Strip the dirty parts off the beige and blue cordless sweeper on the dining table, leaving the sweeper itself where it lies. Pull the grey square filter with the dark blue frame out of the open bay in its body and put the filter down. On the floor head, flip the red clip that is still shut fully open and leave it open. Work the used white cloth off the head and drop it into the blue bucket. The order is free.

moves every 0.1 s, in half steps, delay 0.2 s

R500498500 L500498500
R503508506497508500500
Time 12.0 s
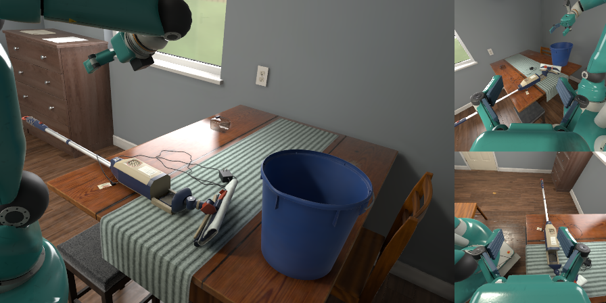C526 R439541434434550556560490580096e413511370 L318539433593507536534520408096e288516347

R509526511493522504500
R513540518492530506500
R515544522489532506495
R516548524489534506500
R519550526489534506495
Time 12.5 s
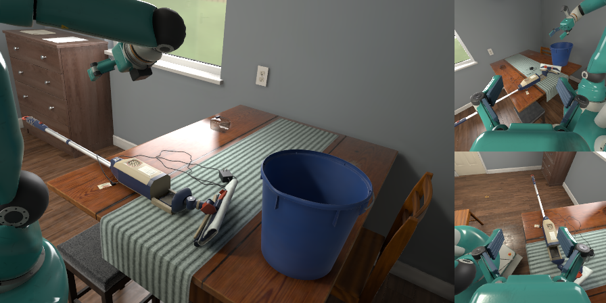C526 R441549438444551565574497567092e410511369 L318539434593507536534520408096e288516347

R519552529487534507500
R521556531486532509495
R522558532486532509500
R522560535487534507494
R524562536487534507500
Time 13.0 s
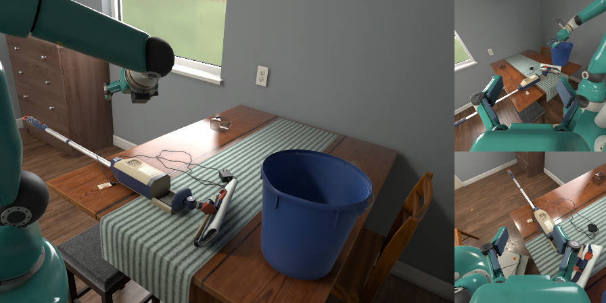C526 R447565446461556573591511540082e411511366 L318539433593507536534520408096e288516347

R525564535486532509494
R525566535485532508500
R525568535485532505494
R524570533485532505500
R522572532485532505493
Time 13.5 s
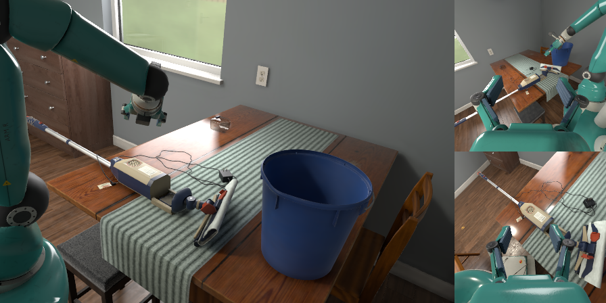C526 R453584456480564574597521508066e421512368 L318539433593507536534520408096e288516347

R521574531483532503500
R521576528483532500500
R521576528483532498500
R519578526482532496500
R519580524481532493500
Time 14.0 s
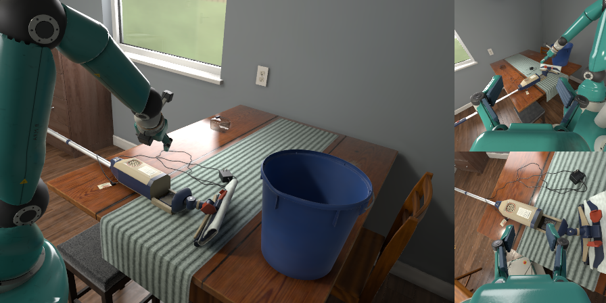C526 R459605465500575566594522475060e434514378 L318539433593507536534520408096e288516347

R519580521483530489500
R516580521484530488500
R515578519485528486500
R512564517488522486500
R509546511491516489500
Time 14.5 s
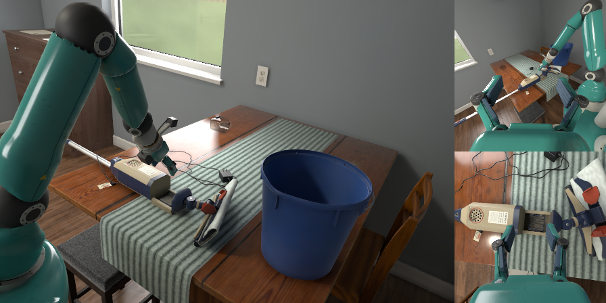C526 R464628470524583550585507447060e445522399 L318539434593507536534520408096e288516347

R506526505494510492500
R501510501
hold
hold
hold
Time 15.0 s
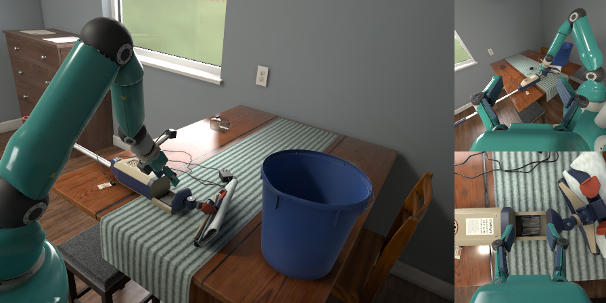C526 R465635472533584543580500440060e447526408 L318539434593507536534520408096e288516347

hold
R500496500
hold
R500496500
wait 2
R501516496507500493500
R503536494514502488500
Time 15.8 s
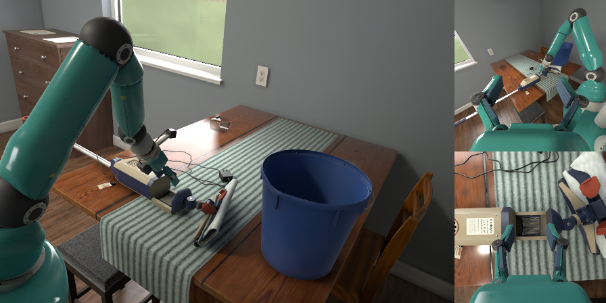C526 R465635472533584543580500440060e447526408 L318539434593507536534520408096e288516347

R500544497519500485500
R499540499524500484500
R497530497525500482500
R497520497526500481500
R497518497526500481500
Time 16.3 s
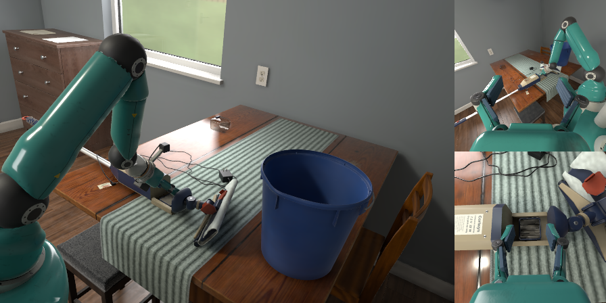C526 R465646471544569557580499440060e452536420 L318539434593507536534520408096e288516347

R497518497526500481500
R498518496526500481500
R500518497525500479500
R500516497521500484500
R501514499515500487500
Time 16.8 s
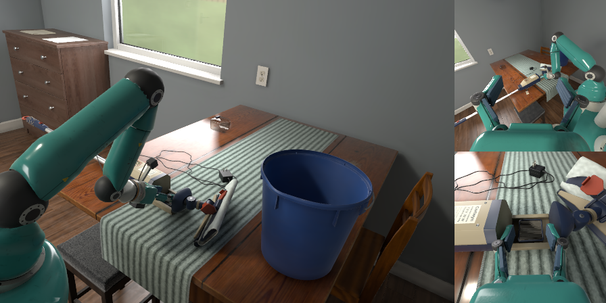C526 R464651470554544572580500440059e459558435 L318539434593507536534520408096e288516347

R503512500512500490500
R503510500510500493500
hold
R501500501
hold
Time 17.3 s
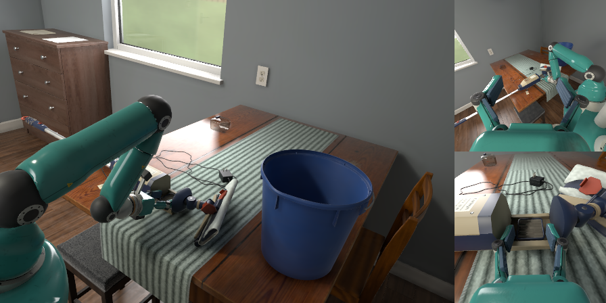C526 R465654470557532576580500440059e461571440 L318539434593507536534520408096e288516347

R500498500500500500487
hold
hold
hold
hold
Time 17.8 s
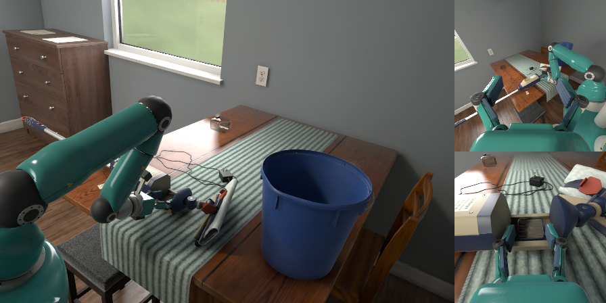C526 R465654471557532576580500440056e461571440 L318539434593507536534520408096e288516347

hold
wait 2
R501492499
R501484499
R500480500493500504500
R500480500485500510500
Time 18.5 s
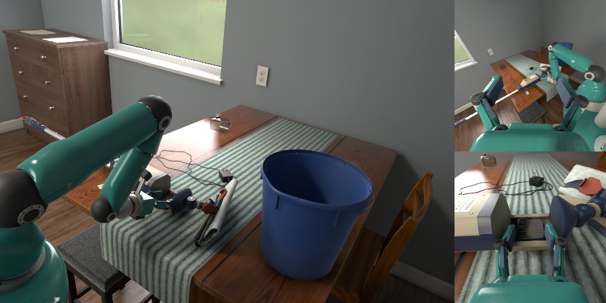C526 R465653471557532576580500440055e461569439 L318539434593507536534520408096e288516347

R500478500479500516500
R500478500474500519500
R500476500471500522500
R503474500470500524500
R503470500470500524500
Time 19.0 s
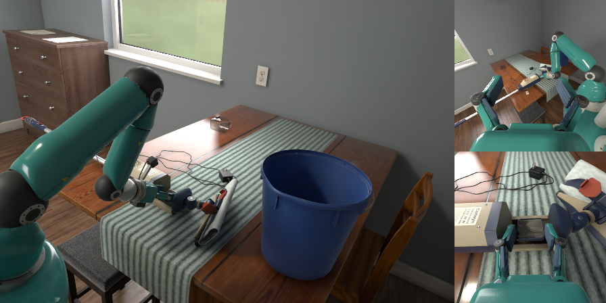C526 R465648471550555567580500440055e456546429 L318539434593507536534520408096e287516347

R501462501471500522500
R501444501475500518500
R500428500479502516500
R493430502483506515500
R489440503488512510500
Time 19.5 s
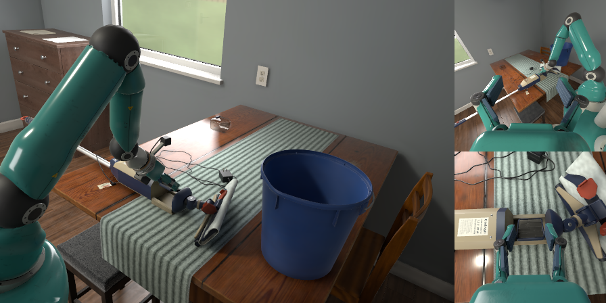C526 R466635471539578549579499439055e447526408 L318539434593507536534520408096e287516347

R484456502492518509500
R477476501495528506500
R472490498497534503500
R470496497499536501500
R470498497500536500500
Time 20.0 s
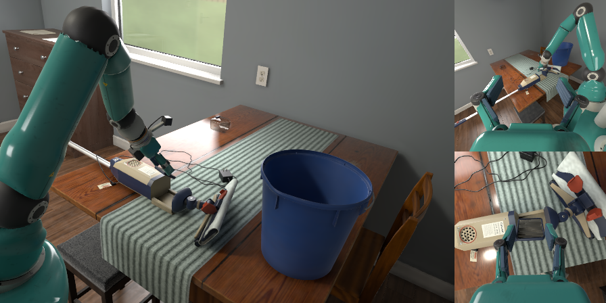C526 R460625472542584536565500424055e442522404 L318539433593507536534520408096e288516347

R470500497500536500500
R472498498500536500500
R472498498500536500500
R472498498499536499500
R470498497499536499500
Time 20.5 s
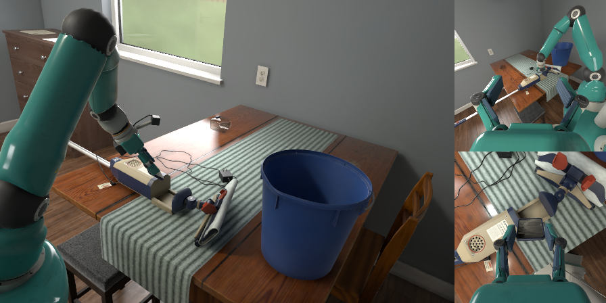C526 R452625471551584520535501406055e437523412 L318539434593507536534520408096e288516347

R470500497499536499500
R472502498499536499500
R470502499500534497500
R469502498500534494500
R470502497498536493500
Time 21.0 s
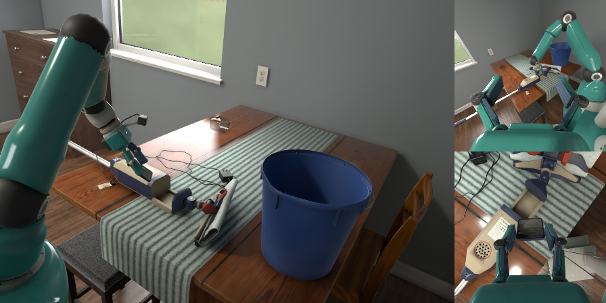C526 R444625470556583500501499400055e432527422 L318539434593507536534520408096e288516347

R470504497498536496500
R470504497498534496500
R470504497498534496500
R469504498498536493500
R470508499497536492500
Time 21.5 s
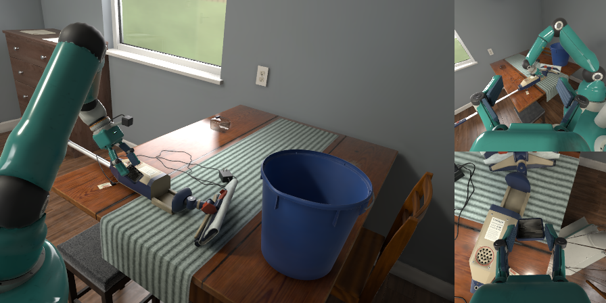C526 R435627470557580479467499406055e425533432 L318539434593507536534520408096e288516347

R473518499494532489500
R474530498491528483500
R479544499488520478500
R487556502484512474500
R493562502479504472500
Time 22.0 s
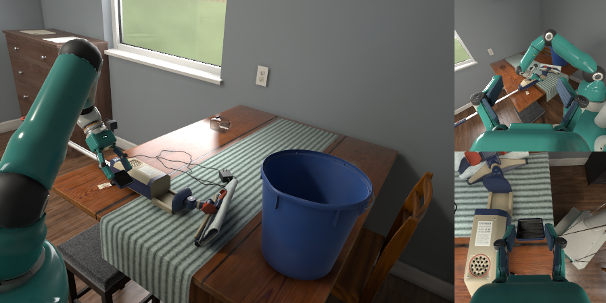C526 R428634470559569458442500419055e418546446 L318539434593507536534520408096e288516347

R496564502479500472500
R497558503482500475500
R499548501485500481500
R500540500490498485500
R500534497490498488500
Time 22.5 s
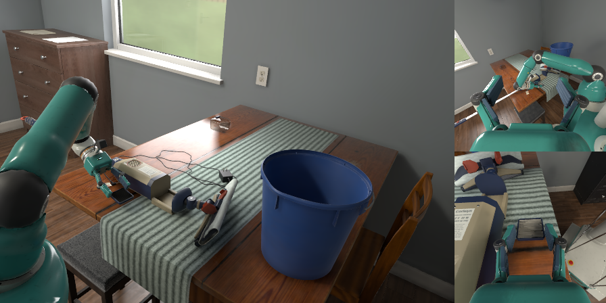C526 R426650470571544446439500420055e409572459 L318539434593507536534520408096e288516347

R501528499493500490500
R500520500
R500512500
hold
hold
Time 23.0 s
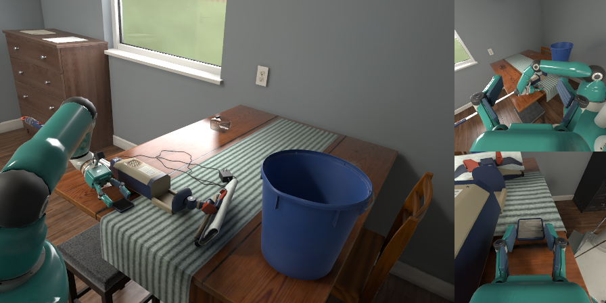C526 R426658470575536444440500420055e406583461 L318539434593507536534520408096e288516347

hold
hold
R501498499500500500515
hold
hold
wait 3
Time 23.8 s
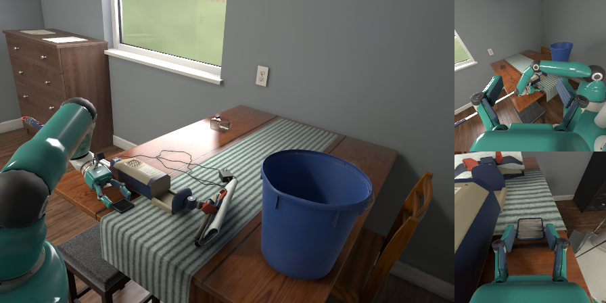C526 R426658470575536444440500420069e406583461 L318539434593507536534520408096e288516347

R497488497
R496470493497498503500
R494460478492494509500
R493466449485490516500
R497472428481486520496
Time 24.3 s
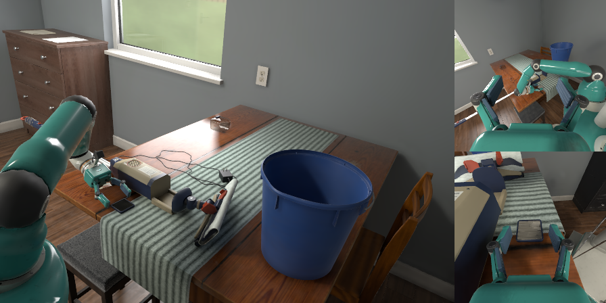C526 R426654469575536444441498419070e407577460 L318539434593507536534520408096e287516347

R502472422479486525500
R511466428479486525491
R524458440478486523500
R538450456477486525494
R553448479477486525500
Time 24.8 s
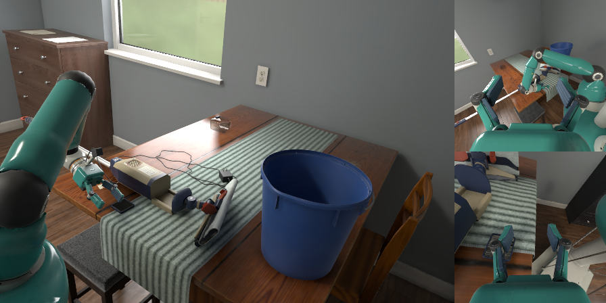C526 R427646450574542448456472415061e411558453 L318539434593507536534520408096e287516347

R561450500478486523494
R566454515478486523500
R566458526478486523495
R565462534479486525500
R563466538479484525495
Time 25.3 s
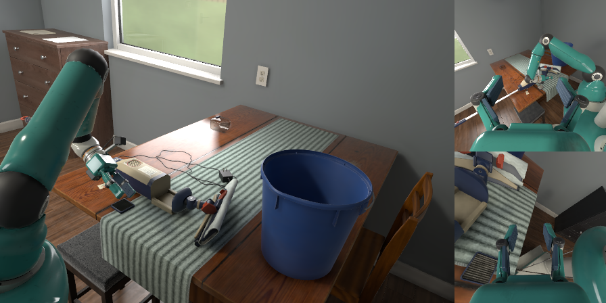C526 R443633449571548448477446419049e425545444 L318539434593507536534520408096e287516347

R564470543478484523500
R562474545478484523494
R564476546478482523500
R564478546479482522495
R562482548479484522500
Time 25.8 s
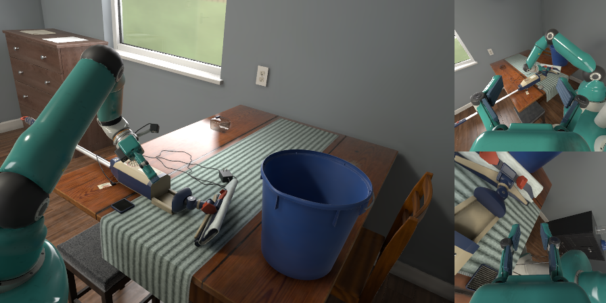C526 R460625460566553447504428431035e435544440 L318539434593507536534520408096e288516347

R562486548478484523500
R564490549479484525500
R564494549479484525500
R565498548478482523500
R568506545478482523497
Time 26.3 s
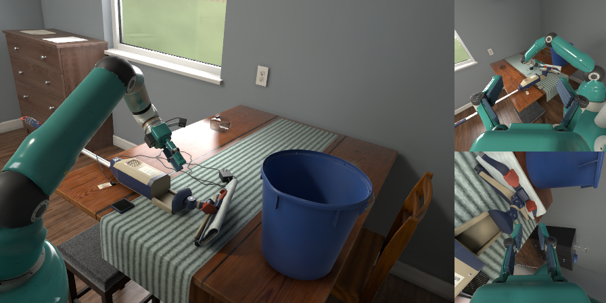C526 R478621474561557445530419449030e440553444 L318539434593507536534520408096e288516347

R568516542479484525500
R565526531481484523500
R560540518479482522500
R548546507481484520500
R532542498486488515500
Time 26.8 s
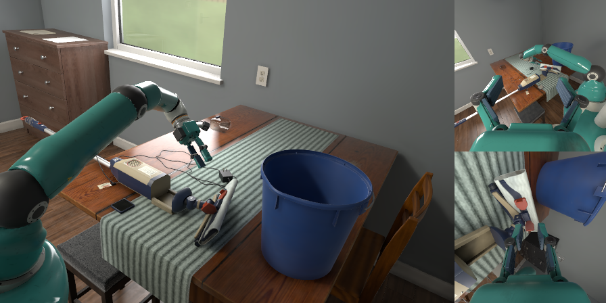C526 R496625484555560442555421472028e445576452 L318539434593507536534520408096e288516347

R518528495492492509500
R506510497
R500502500499498501500
hold
hold
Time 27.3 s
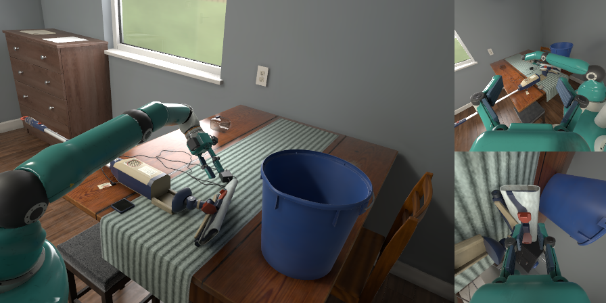C526 R503633484554559440565425484028e446586453 L318539434593507536534520408096e288516347

R507514490
R514530483
R518536478501500501500
R516536480501498501500
R515526484
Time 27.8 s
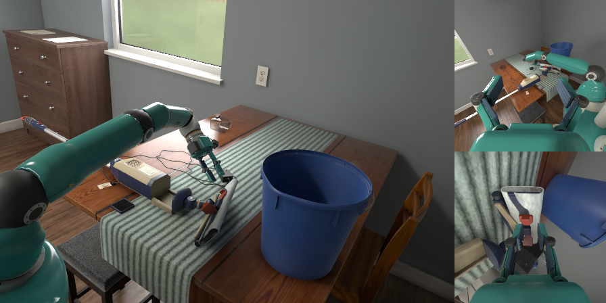C526 R505638482554559440565426485027e449585451 L318539434593507536534520408096e287516347

R512514490
R510510493
R510508493
hold
hold
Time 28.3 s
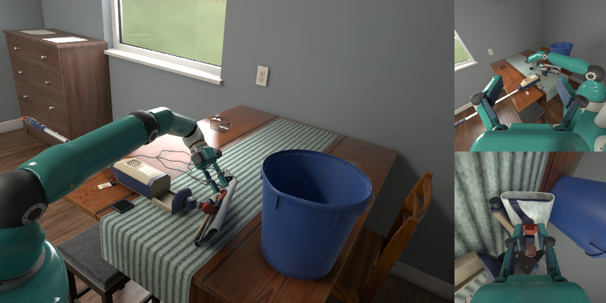C526 R508644479554560441566426485028e451585450 L318539434593507536534520408096e287516347

R500498500500500500473
hold
hold
hold
hold
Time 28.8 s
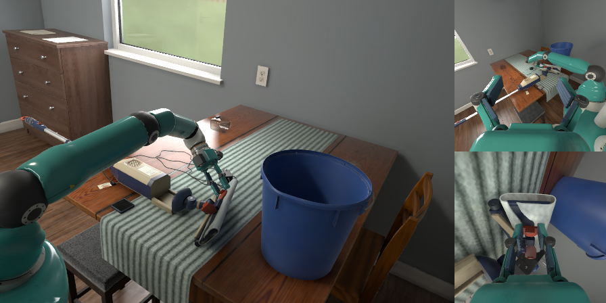C526 R509645478554560441566426485021e452585450 L318539434593507536534520408096e288516347

hold
hold
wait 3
R501496499
hold
hold
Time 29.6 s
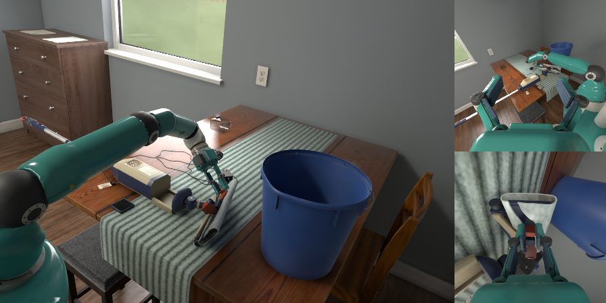C526 R509645478554560441566426485019e452585450 L318539434593507536534520408096e288516347

R497492497508488497500
R493488496515478495500
R487486493520474497500
R486486492520472497500
R486488492520470497500
R486490489520472497500
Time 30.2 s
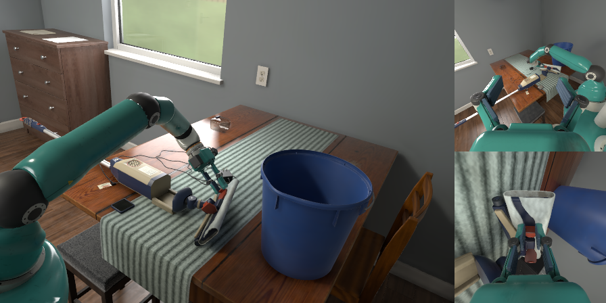C526 R507643478565564459565425486018e453563443 L318539434593507536534520408096e287516347

R486488489520472497500
R487488488520472497500
R488490486520472497500
R490492488518470495500
R491492486518470495500
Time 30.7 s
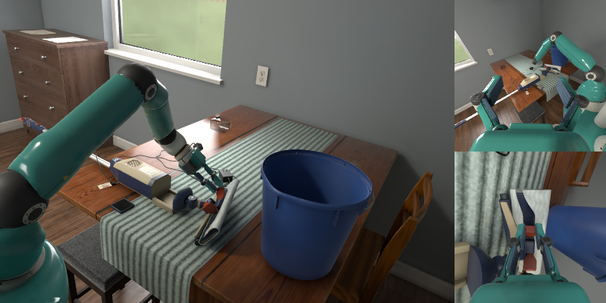C526 R503641475575566493565425490018e453547431 L318539434593507536534520408096e287516347

R492492485520472497500
R492492485520472497500
R492494485518470495500
R494494483518470495500
R497494483518472495500
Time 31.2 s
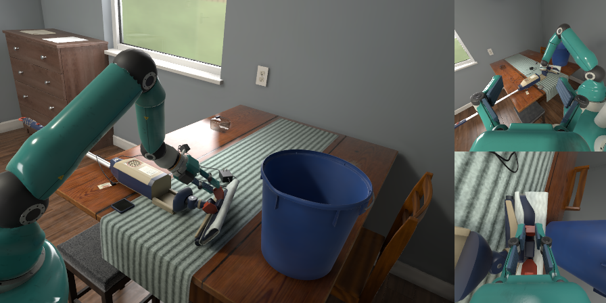C526 R501640471575560528564423493018e456540422 L318539434593507536534520408096e287516347

R498496484517474497500
R498498487515476495511
R498498493508486497500
R501498499501496499500
hold
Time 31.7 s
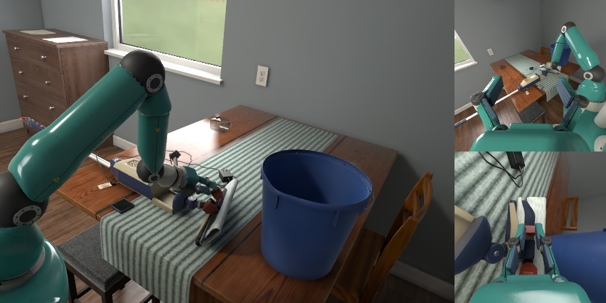C526 R499640467567550555563422495019e462541416 L318539434593507536534520408096e287516347

hold
hold
R488484489
R477468478497500500500
R475452468489502506500
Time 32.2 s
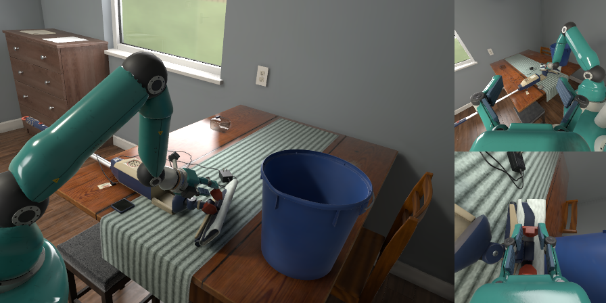C526 R499639467567550555562422495030e461540415 L318539434593507536534520408096e288516347

R478444460481504512503
R476434447479506519500
R476430436482508525505
R479434426490510529500
R484444421497512533500
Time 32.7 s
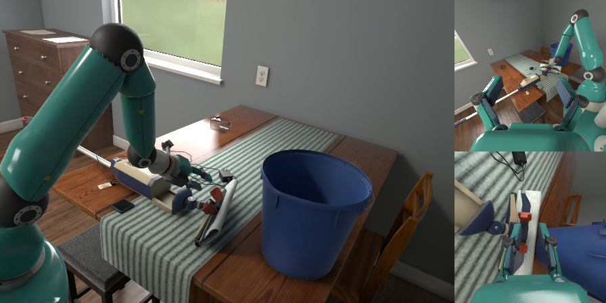C526 R492625456562564545570429503034e446521395 L318539434593507536534520408096e287516347

R492456421504514534500
R498466421507518531504
R505480422509520528500
R512494426513520526500
R518508432515522525500
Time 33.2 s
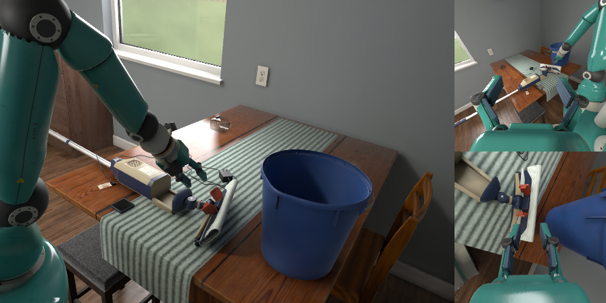C526 R489612434547579539587452492039e427513375 L318539433593507536534520408096e287516347

R524518440518522522500
R528530450520522519500
R527536460522520518500
R525542471523518516500
R522546480524514515500
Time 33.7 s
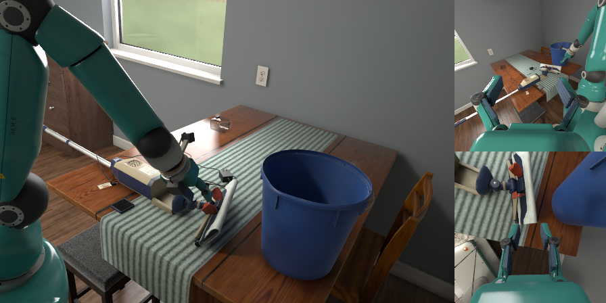C526 R494617418537581546592476468039e431514382 L318539433593507536534520408096e288516347

R519540488523512511500
R515532495519510507500
R506516500
R500504500
R500498500500500500500
